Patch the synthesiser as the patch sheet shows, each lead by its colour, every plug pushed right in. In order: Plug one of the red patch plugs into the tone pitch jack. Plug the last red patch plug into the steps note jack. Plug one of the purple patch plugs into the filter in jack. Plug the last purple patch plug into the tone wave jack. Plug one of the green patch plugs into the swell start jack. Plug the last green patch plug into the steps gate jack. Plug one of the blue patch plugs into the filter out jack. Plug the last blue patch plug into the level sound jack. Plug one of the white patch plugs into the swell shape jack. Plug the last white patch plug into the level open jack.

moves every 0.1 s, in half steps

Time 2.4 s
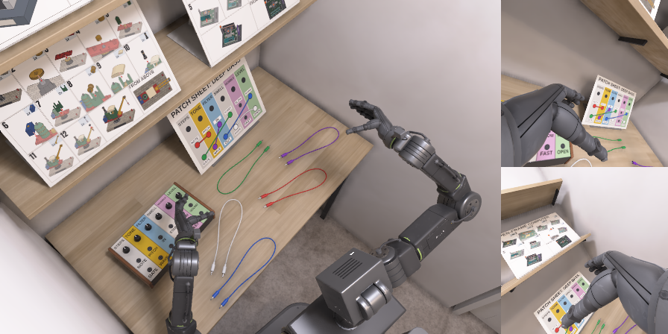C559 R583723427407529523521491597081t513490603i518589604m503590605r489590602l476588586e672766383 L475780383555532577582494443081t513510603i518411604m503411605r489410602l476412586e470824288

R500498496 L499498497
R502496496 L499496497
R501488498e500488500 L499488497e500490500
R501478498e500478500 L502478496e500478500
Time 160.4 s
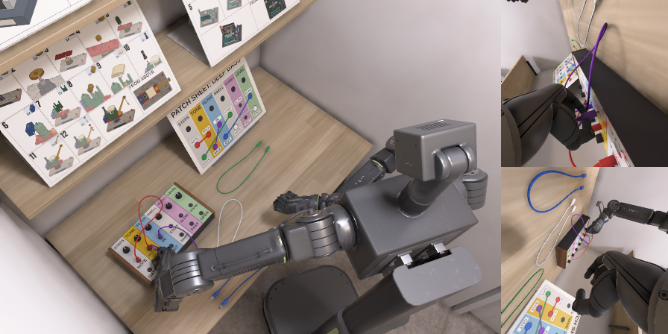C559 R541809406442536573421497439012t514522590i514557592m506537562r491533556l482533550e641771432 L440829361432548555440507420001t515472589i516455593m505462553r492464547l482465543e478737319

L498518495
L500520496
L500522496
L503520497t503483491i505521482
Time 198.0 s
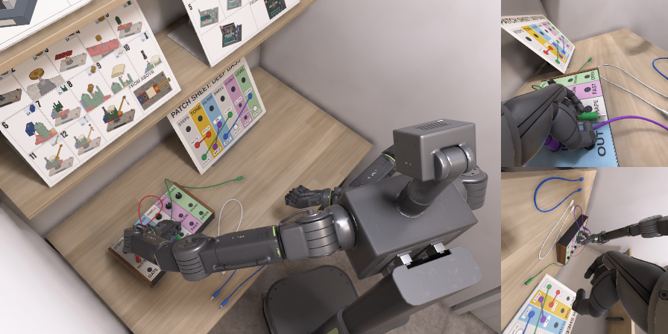C559 R551804409442536573421497439012t514522590i514557592m506537562r491533556l482533550e651767435 L455834377538592487471499404009t514476590i515446592m505463562r492466555l482467550e479749332

Lt500496500i501505500
Li501505500
L504500500i501505500
Lt500503500i500501499
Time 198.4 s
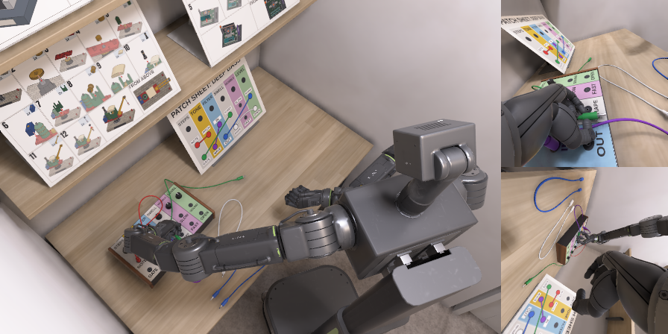C559 R551804409442536573421497439012t514522590i514557592m506537562r491533556l482533550e651767435 L455834377538592487471499404004t514474590i515451592m506463562r492466555l482467550e479749332

Lt501494498i501508496m500500499r500500499l500500499
Lt502486493i503514491m500500497r500500497l500500498
Lt503480489i504519487l501500498
Lt502481489i504517488m500500497l501500498
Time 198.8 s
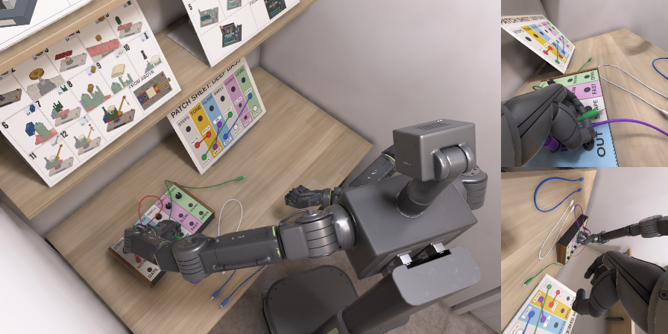C559 R550804409442536573421497439012t514522590i514557592m506537562r491533556l482533550e651767435 L455834377538592487471499404001t516472589i516453590m506463559r492466553l482467548e479749332

Lt502481489i504517488m500500497r500500498l501499498
L505498498r500500498
Lt502481489i504518488m500500497r500500498l500500498
Lr500500498l500500498
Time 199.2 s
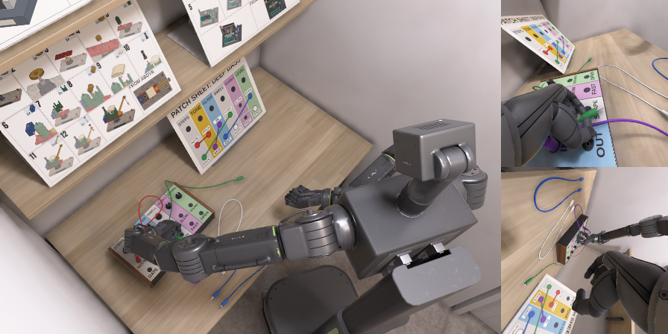C559 R551803409442536573421497439012t514522590i514557592m506537562r491533556l482533550e651767435 L455834377538592488471499404000t516471590i516453591m506463556r492466551l483467546e479748332

hold
Lt502480488i505519487m500500498r500500498l500500498
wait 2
L503496499i505519486m500499499r500499499l500499499
L503492499
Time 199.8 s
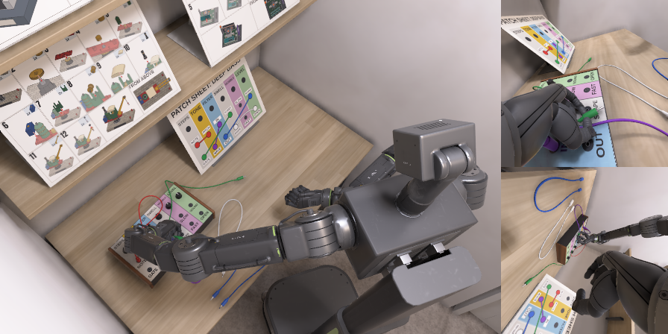C559 R551804409442536573421497439012t514522590i514557592m506537562r491533556l482533550e651767435 L455834377538592487471499404000t516471590i516454592m506463554r492466549l482467544e479748332

L503480499
L503464499
L503444499t502479487r499499499l500499499
L503428499502500501500
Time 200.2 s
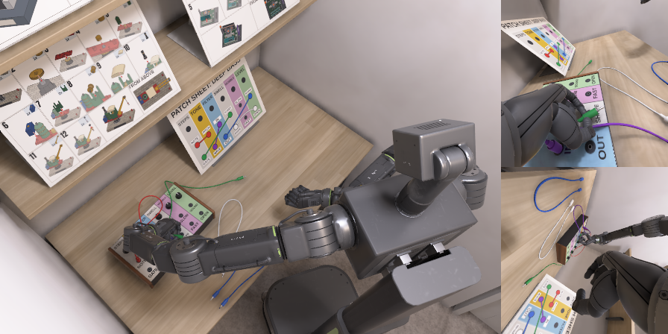C559 R550804409442536573421497439012t514522590i514557592m506537562r491533556l482533550e651767435 L455830377538592487471499404001t516471590i516454592m506462553r492465548l482466543e478744329

L503416499503500508500
L502414501506500516500
L503420503513500532500
L504428506517500546500
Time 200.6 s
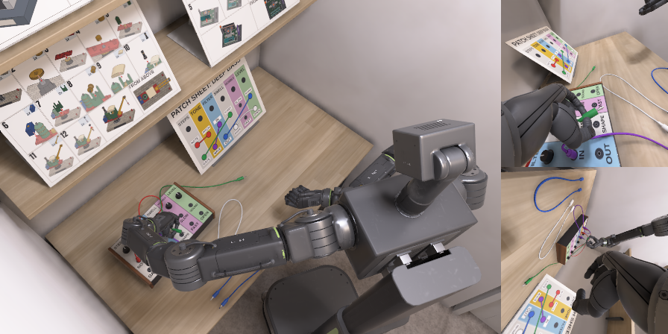C559 R550804409442536573421497439012t514522590i514557592m506537562r491533556l482533550e651767435 L455817377530595490471499404000t516471590i515453592m506462553r491465547l482465542e476731321

L505440509520500561500
L507450509523502569500
L507462509525502574500
L507474509527504575500
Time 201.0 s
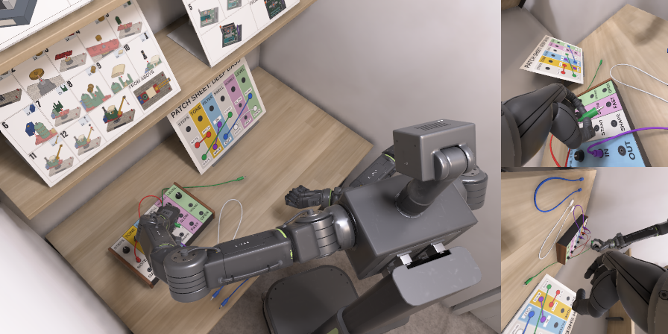C559 R551803409442536573421497439012t514522590i514557592m506537562r491533556l482533550e651767435 L454809380494600502470500405000t516471590i515453592m506462553r491465547l482465542e479715312

L507482509526504576500
L508488508526504576500
L508492508526504576500
L509494510526502576500e524566443
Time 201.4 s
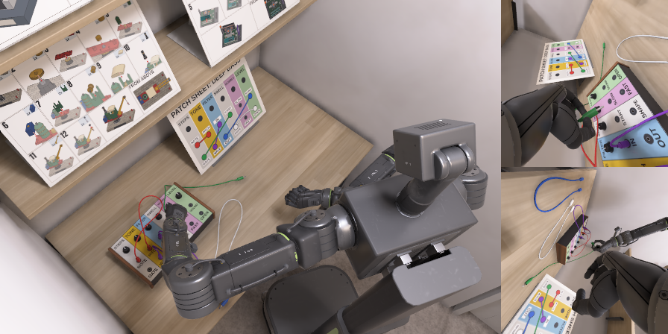C559 R551804409442536573421497439012t514522590i514557592m506537562r491533556l482533550e651767435 L453806381457589515468500405000t516471590i515453592m506462553r491465547l482465542e483715303

L511494515524498576500
L511492520525492574500
L508494521525488569500e477530544
L504502521521484563500e461526577
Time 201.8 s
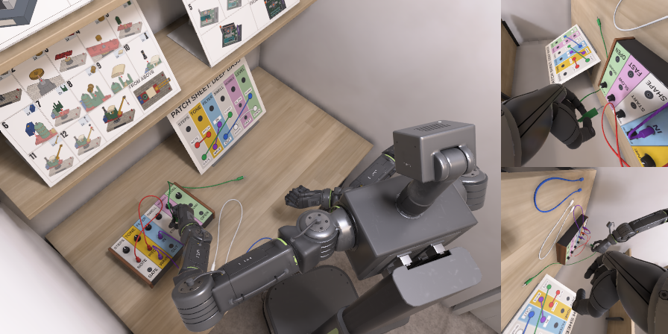C559 R551803409442536573421497439012t514522590i514557592m506537562r491533556l482533550e651767436 L453805384421557524471499404000t516471590i515453592m506462553r491465547l482465542e484724301

L496518515515484550500e458528593
L487536514510486537500
L478550510
L475558509
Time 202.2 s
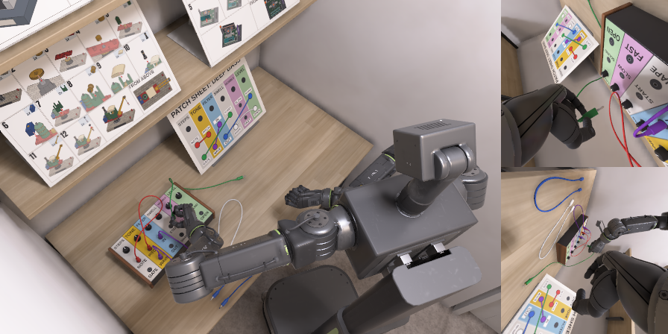C559 R551804409442536573421497439012t514522590i514557592m506537562r491533556l482533550e651767435 L451808387409536521477500403000t516471590i515453592m506462553r491465547l482465542e478728316

L476554505500498504500
L481542503
L489526500
L496514500
